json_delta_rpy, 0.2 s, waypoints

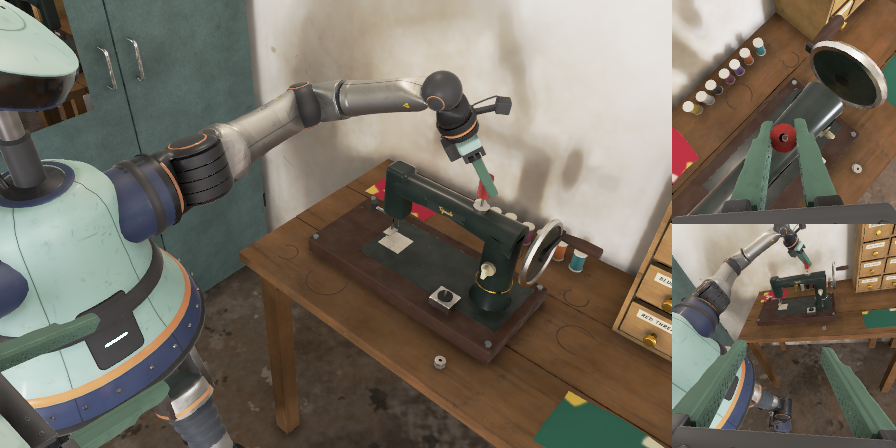R 376 -73 518, -24 87 -43, 94 11 -32, 80. L 334 675 300, 34 37 -86, 74 -67 0, 22. Camera 728 -172 928, -53 57 -63, 73 68 0

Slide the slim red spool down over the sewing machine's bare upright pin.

{"right": {"position": {"x": 0.0, "y": -0.1, "z": 0.0}}, "left": {"position": {"x": 0.0, "y": 0.0, "z": -6.1}, "grip": 0.00}}
